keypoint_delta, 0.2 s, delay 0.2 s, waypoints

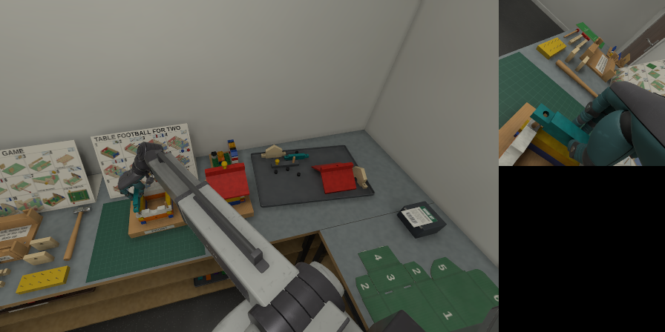R -457 754 556, -3 100 0, -96 -3 -27, 13, tips 15 33 122, 24 60 122, 5 61 122, -8 28 64, -17 31 56. Base. Head -36 46. Camera 912, 0 72 69, 100 0 0

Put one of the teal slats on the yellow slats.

R499523500489499497512499503t503520492i498490497m500491496r500500499l501500501 B500500500 E501500
